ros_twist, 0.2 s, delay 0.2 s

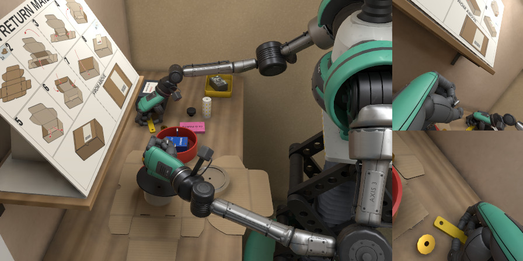R 637 -140 -5, 1 0 -100, 89 46 1, 8, tips 17 29 106, 18 61 107, 6 44 74, -10 40 66, -22 39 59. L 480 184 224, 22 -96 -17, -95 -18 -25, 0, tips 9 -38 125, 20 -38 72, 6 -37 71, -9 -37 59, -22 -38 55. Base. Camera 238 883 839, 17 -76 -62, -98 -22 0

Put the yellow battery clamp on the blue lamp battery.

right_twist: {linear: {x: -0.002, y: -0.002, z: 0.031}, angular: {x: 0.00, y: 0.00, z: 0.00}}
right_gripper: {position: 0.000}
right_thumb: {thumb_x: 0.001, thumb_y: 0.007, thumb_z: 0.002}
right_index: {index_x: 0.001, index_y: -0.009, index_z: 0.002}
right_middle: {middle_x: 0.000, middle_y: 0.000, middle_z: -0.013}
right_ring: {ring_x: 0.000, ring_y: 0.000, ring_z: -0.013}
right_little: {little_x: -0.001, little_y: -0.002, little_z: -0.008}
left_twist: {linear: {x: 0.000, y: 0.000, z: 0.000}, angular: {x: 0.00, y: 0.00, z: 0.00}}
left_gripper: {position: 0.000}
left_thumb: {thumb_x: 0.000, thumb_y: 0.000, thumb_z: 0.000}
left_index: {index_x: 0.000, index_y: 0.000, index_z: 0.000}
left_middle: {middle_x: 0.000, middle_y: 0.000, middle_z: 0.000}
left_ring: {ring_x: 0.000, ring_y: 0.000, ring_z: 0.000}
left_little: {little_x: 0.000, little_y: 0.000, little_z: 0.000}
cmd_vel: {linear: {x: 0.000, y: 0.000}, angular: {z: 0.00}}
